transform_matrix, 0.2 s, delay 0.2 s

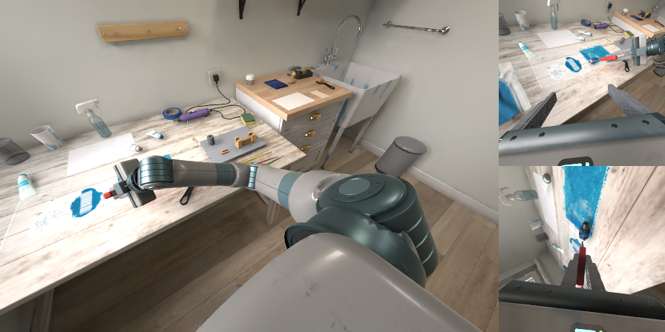R 641 42 95, 68 46 -57, -68 12 -72, 17. L 563 359 185, 45 -63 -63, -62 -73 30, 128. Base. Camera 112 -54 550, 50 -48 -72, -69 -72 0
right matrix: 0.260 -0.684 0.682 0.641 -0.880 0.123 0.459 0.042 -0.398 -0.719 -0.570 0.095; gripper: 0.017
left matrix: 0.649 -0.616 0.447 0.563 -0.256 -0.729 -0.635 0.359 0.717 0.297 -0.631 0.185; gripper: 0.128
base: 0.000 0.000 0.000

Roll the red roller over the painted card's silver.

right matrix: 0.256 -0.697 0.670 0.696 -0.879 0.120 0.461 0.033 -0.402 -0.707 -0.582 0.093; gripper: 0.000
left matrix: 0.649 -0.616 0.447 0.563 -0.257 -0.730 -0.634 0.359 0.717 0.296 -0.631 0.185
